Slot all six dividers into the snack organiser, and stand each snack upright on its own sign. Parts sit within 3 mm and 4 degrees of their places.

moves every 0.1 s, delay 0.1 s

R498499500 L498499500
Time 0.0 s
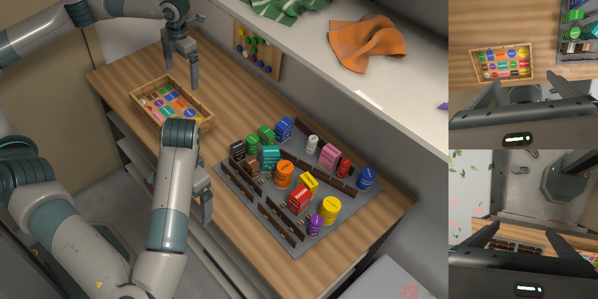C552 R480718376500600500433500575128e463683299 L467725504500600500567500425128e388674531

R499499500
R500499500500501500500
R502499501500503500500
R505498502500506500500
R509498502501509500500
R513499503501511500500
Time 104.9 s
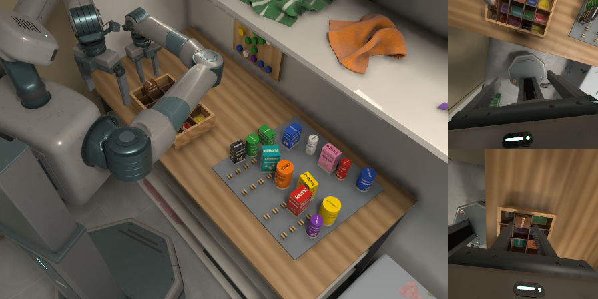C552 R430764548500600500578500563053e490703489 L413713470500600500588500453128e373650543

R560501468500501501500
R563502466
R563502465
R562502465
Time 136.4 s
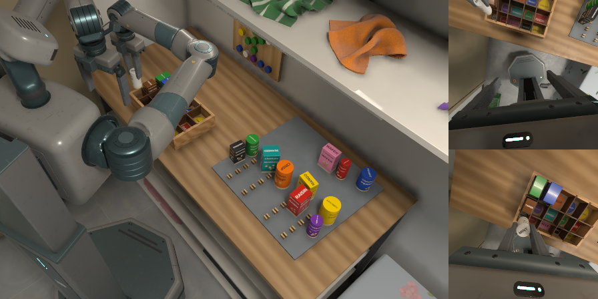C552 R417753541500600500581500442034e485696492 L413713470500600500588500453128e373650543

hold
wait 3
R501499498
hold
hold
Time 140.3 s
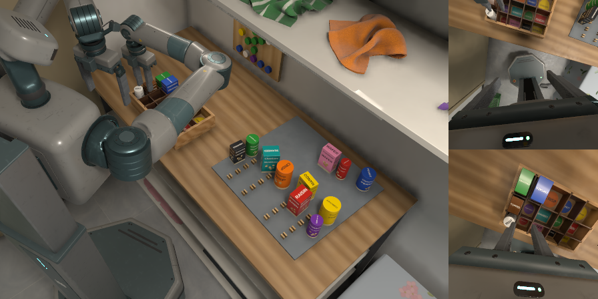C552 R426763534500600500581500441043e498703485 L413713470500600500588500453128e373650543

R557498458
R557498458499499500500
R557498458
R557497458
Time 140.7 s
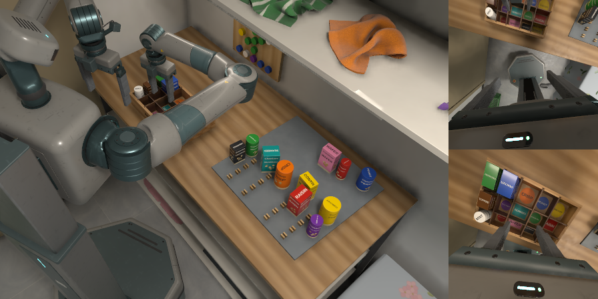C552 R447763519500600501581501442071e517703471 L413713470500600500588500453128e373650543

R557497458e545496446
R557497459e543494443
R556498459
R556498459499499500500
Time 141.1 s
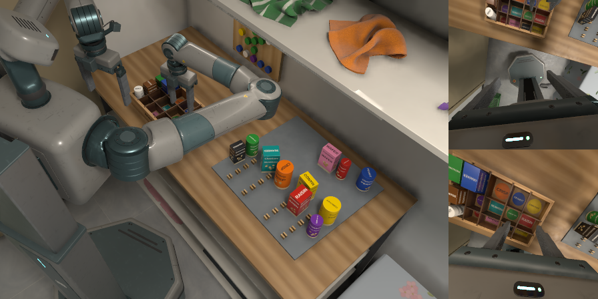C552 R464762507500600501582501443071e532702452 L414713470500600500588500453128e373650543

R556497459
R557497459
R557497458
R556498458
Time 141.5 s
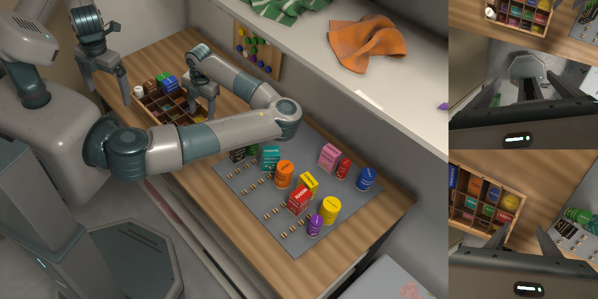C552 R486761491499600500582501443071e544701430 L414713470500600500588500453128e373650543

R556497459e516492431
R556497459e512489431
R556497459500499499500
R556498459
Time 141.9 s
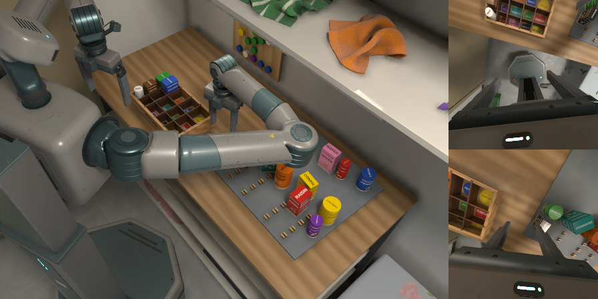C552 R502761479499600500582501443071e550698405 L414713470500600500588500453128e373650543

R556498459
R556500459
R556502459499499500500
R556504459
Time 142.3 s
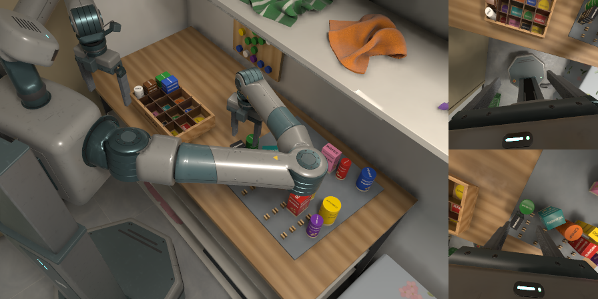C552 R521761465500600500583501444071e550695382 L414713470500600500588500453128e373650543

R556505459
R552505462
R547504465
R539503471
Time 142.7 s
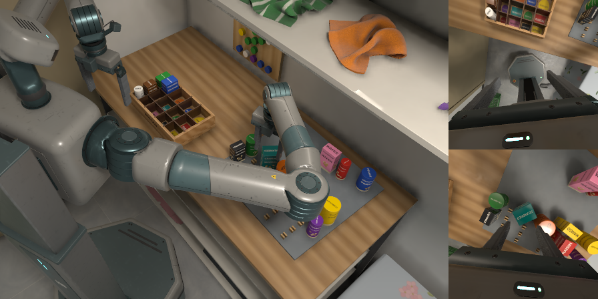C552 R543763449499600500583501445071e547693365 L414713470500600500588500453128e372650543

R530502477
R520501485
R510500492
hold
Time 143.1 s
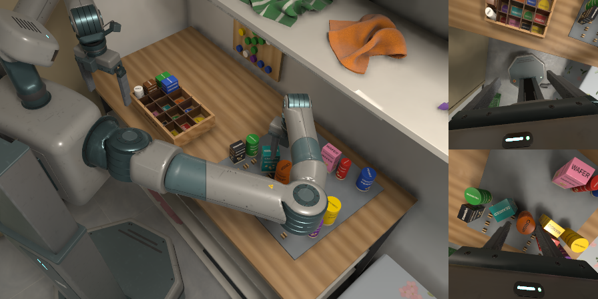C552 R554764441499600500583501445071e545691357 L414713470500600500588500453128e372650543

R500499499
hold
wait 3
R497498500
hold
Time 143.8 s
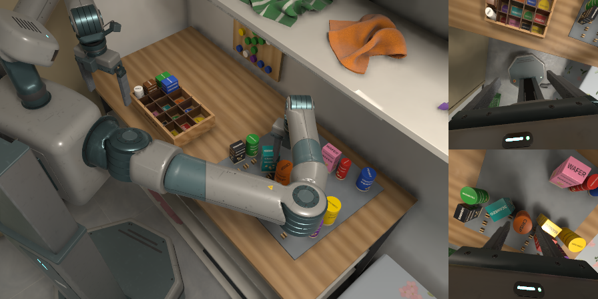C552 R556764440500600500583500445071e545691356 L414713470500600500588500453128e372650543

hold
hold
hold
R498509500
R498519500
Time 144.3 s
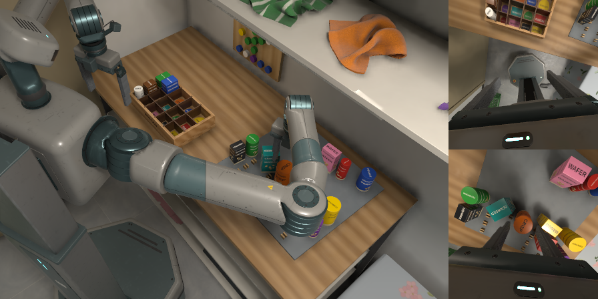C552 R555764440500600500583500445071e545691356 L414713470500600500588500453128e372650543

R498525500
R499523500
R499515500
hold
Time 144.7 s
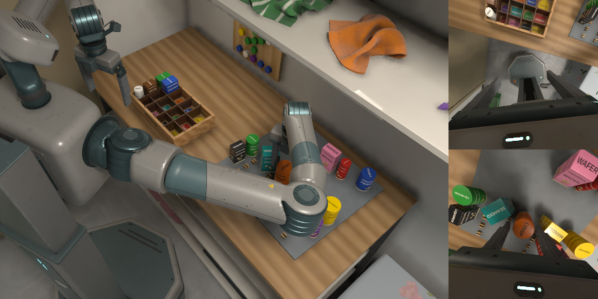C552 R555772440499600499583500445071e545692357 L414713470500600500588500453128e372650543

hold
hold
R498499499500499499482
hold
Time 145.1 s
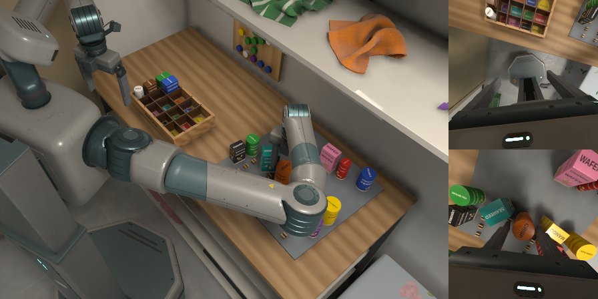C552 R555773440500600500583500445066e545693357 L414713470500600500588500453128e372650543

hold
R499499499500500500500
R499497499500500500496
R499485499
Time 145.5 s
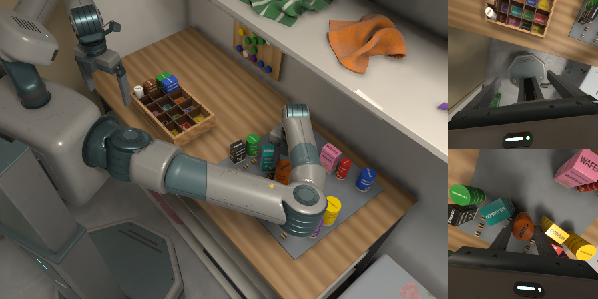C552 R555773440500600500584500446056e545693357 L414713470500600500588500453128e372650543

R499471500
R498463500
R498463501
R497471501
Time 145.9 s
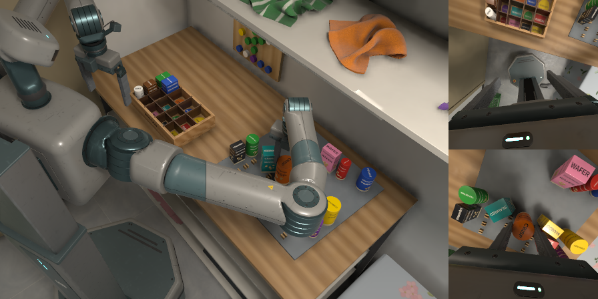C552 R555765440500600500584500446056e545692356 L414713470500600500588500453128e372650543

R498475502
R496470503
R494460504500499500500
R493455505
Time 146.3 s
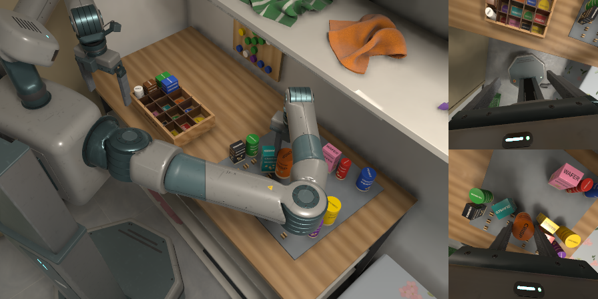C552 R555757441500600500584500446056e545691357 L414713470500600500588500453128e372650543

R491458506500498500500
R485472513500497500500e505496517 Le500501500
R476485521500495500500
R465494533500493500500
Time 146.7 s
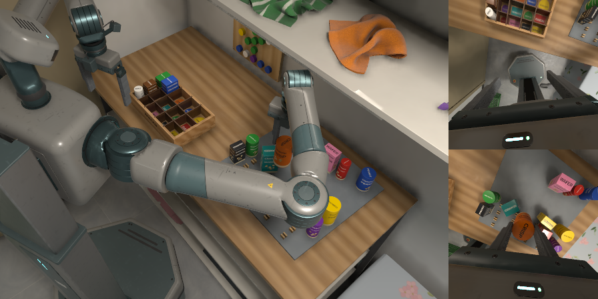C552 R551743444500600500585500448056e546689360 L414713470500600500588500453128e372650543

R457497541500491500500
R451499546500490500500
R449499547500490500500
R449499547500489501500e506503562
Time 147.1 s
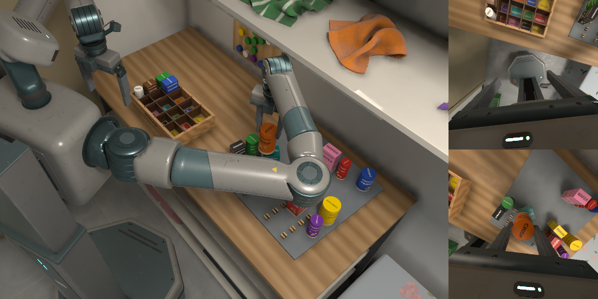C552 R540743456501600500590499455056e549690373 L414713470500600500588500453128e372650543

R449499547500489501500e503502564
R449499547500489501500e500500566
R449500547501490500500
R449500548501490500500
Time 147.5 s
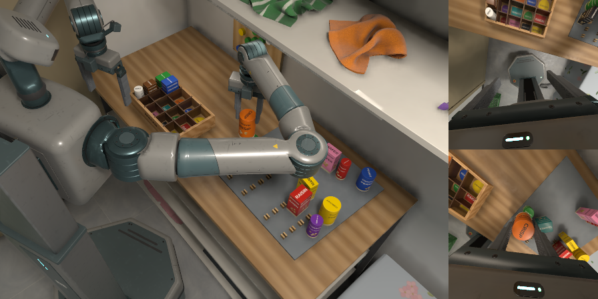C552 R523743472500600499594500467056e551691394 L414713470500600500588500453128e373650543

R449499547501490500500
R449500547500489500500
R449500547500489500500
R449500548501489500500
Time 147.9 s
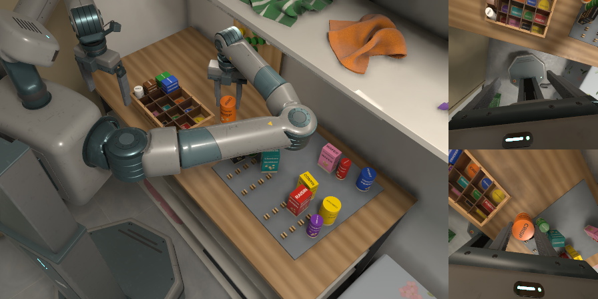C552 R505743491500600499598500480056e548691417 L414713470500600500588500453128e372650543

R449500548501490500500
R450499547501490500500e472499561
R450499547501490500500e469497559
R449499547501489500500
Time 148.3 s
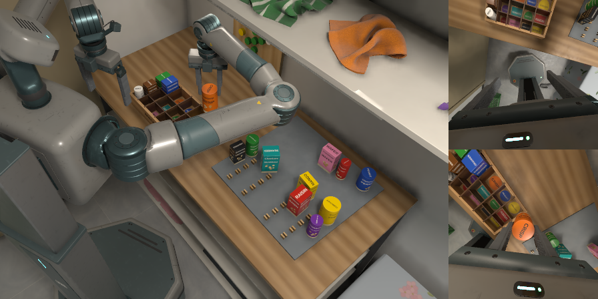C552 R489744507500600499600500492056e541692439 L414713470500600500588500453128e373650543

R449500547501489500500
R450500547500489500500
R451500546501490500500
R455500541501491500500
